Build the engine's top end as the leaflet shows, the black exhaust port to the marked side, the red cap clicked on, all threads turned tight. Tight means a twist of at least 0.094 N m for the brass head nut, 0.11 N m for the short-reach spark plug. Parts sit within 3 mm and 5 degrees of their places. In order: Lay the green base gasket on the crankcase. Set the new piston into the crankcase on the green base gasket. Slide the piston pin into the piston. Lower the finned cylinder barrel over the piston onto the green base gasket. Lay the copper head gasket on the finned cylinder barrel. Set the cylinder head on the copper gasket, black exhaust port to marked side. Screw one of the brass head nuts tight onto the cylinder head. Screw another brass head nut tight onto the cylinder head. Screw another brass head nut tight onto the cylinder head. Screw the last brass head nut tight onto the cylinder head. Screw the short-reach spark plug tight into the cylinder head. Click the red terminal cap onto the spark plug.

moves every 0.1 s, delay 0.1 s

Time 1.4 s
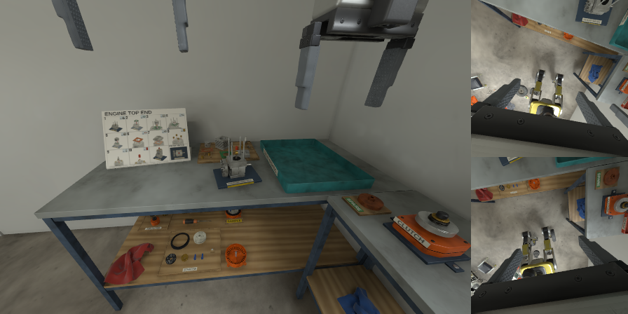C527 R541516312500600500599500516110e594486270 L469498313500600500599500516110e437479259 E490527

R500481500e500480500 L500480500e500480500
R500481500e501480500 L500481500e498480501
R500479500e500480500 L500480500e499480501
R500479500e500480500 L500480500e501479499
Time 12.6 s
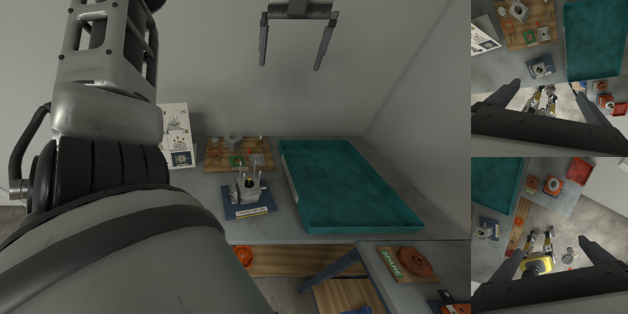C542 R593512232500600500559500420110e581481165 L531529354500600500594500466110e464494336 E553542

L478529540500489500500
L479529539500489500500
L480531538501489500500e492522509
L480534536501489501500e493523509
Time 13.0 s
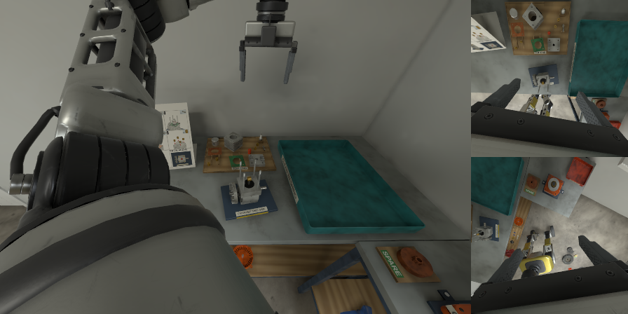C542 R593512232500600500559500420110e581481165 L521544373500600499599500484110e458506342 E553542

L482538533500489500500e494524509
L484541530500489500500e495523507
L486545525501492500500e494525506
L488546520501495500500
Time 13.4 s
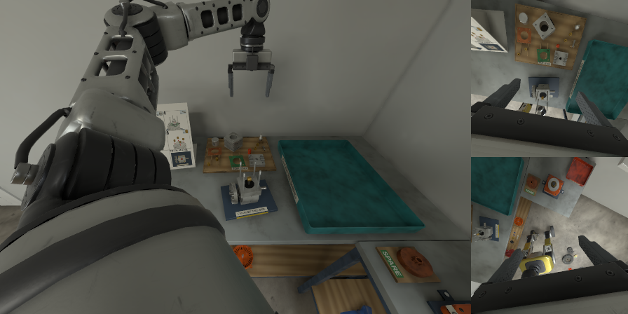C542 R593512232500600500559500420110e581481165 L514559386500600499600500499110e456514344 E553542

L492545514
L495542509
L498532505
L499521502
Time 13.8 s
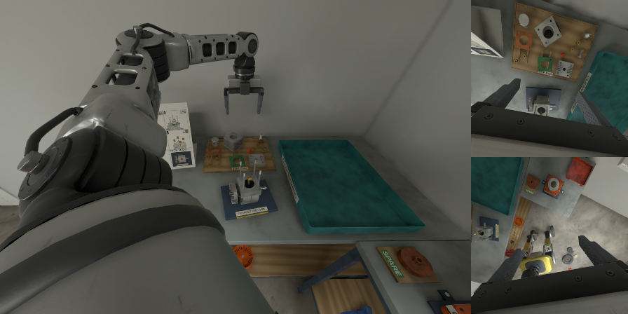C542 R593512232500600500559500420110e581481165 L510579393500600500600500504110e455523346 E553542

L500510500
hold
hold
hold
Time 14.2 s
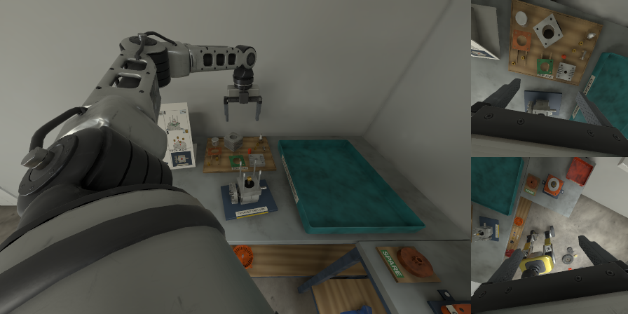C542 R593512232500600500559500420110e581481165 L510585394500600500600500504110e455525347 E553542

hold
L499506502505498502500
L497515503510495503474
L494529504510494503500e491515500
L492542505510495503500
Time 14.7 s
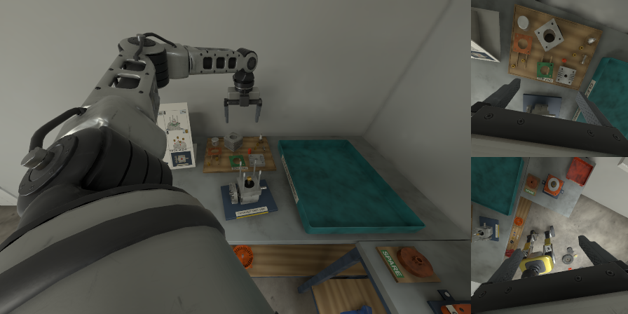C542 R593512232500600500559500420110e581481165 L509588394497600508600502507102e454525347 E553542

L492548505510495503500
L493548504510495503500
L494547504511495502500
L494547503510496502500
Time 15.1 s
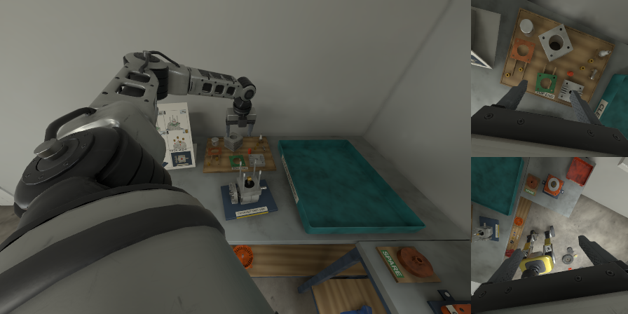C542 R593512232500600500559500420110e581481165 L506610397491597524598505517084e453534347 E553542

L496543502506498501500
L498537501
L499527500
L499518500
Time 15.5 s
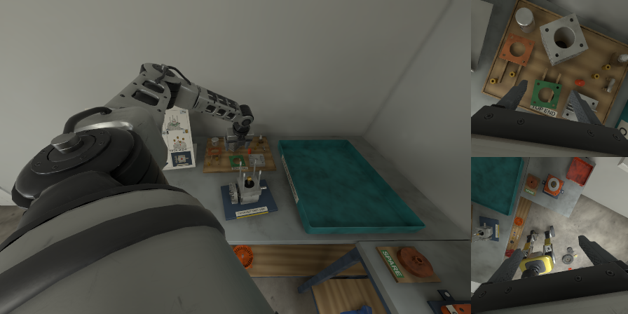C542 R593512232500600500559500420110e581481165 L504627397489594531598505520084e457538348 E553542

L500508500
hold
hold
L500500500
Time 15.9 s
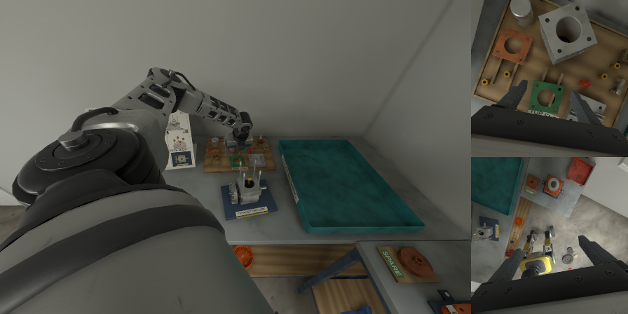C542 R593512232500600500559500420110e581481165 L504632397489594531598505520084e459540348 E553542

hold
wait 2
L500509500502500503500e505507500
L500517500503500504500e510513501
L499518499502499503500e508511500
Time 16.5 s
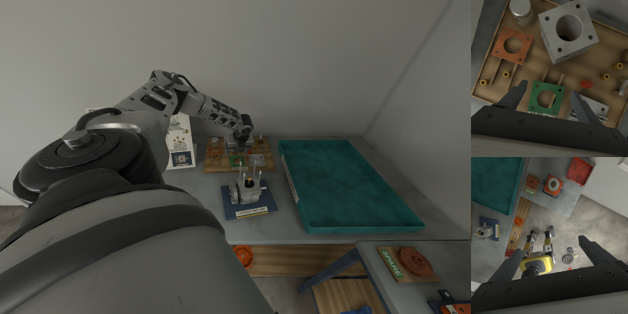C542 R593512232500600500559500420110e581481165 L504634397487594533598507520084e460541349 E553542

L499513500
L500507500
hold
hold
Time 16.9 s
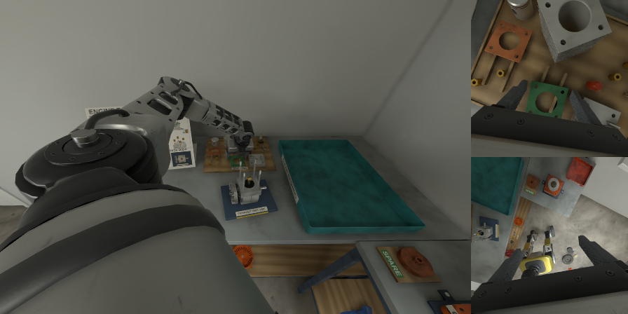C542 R593512232500600500559500420110e581481165 L504639397485593534597508521084e463545349 E553542

L500499500500500500484
hold
L500500500
hold
hold
L500500500500500500496
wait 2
L500489500
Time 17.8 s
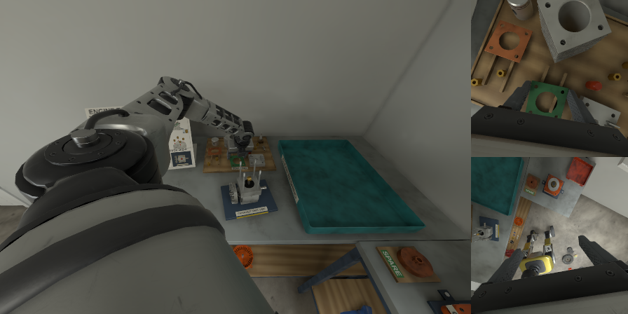C542 R593512232500600500559500420110e581481165 L504639397485593534597508521072e463545349 E553542

L500476500
L501463499499501499500
L501455497
L502452493498500498500
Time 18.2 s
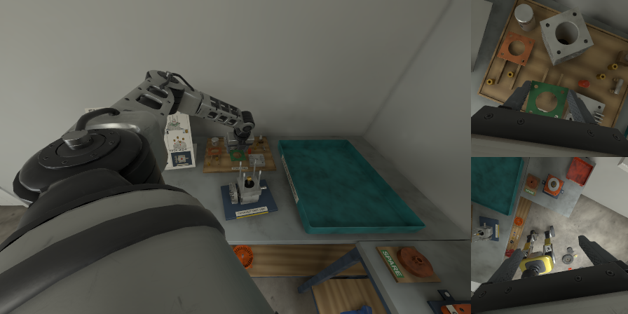C542 R593512232500600500559500420110e581481165 L504624397486593533598507520072e455539348 E553542

L502452489498500498500
L503453482498500498500e482487494
L505456476498500498500
L507463469497501498500
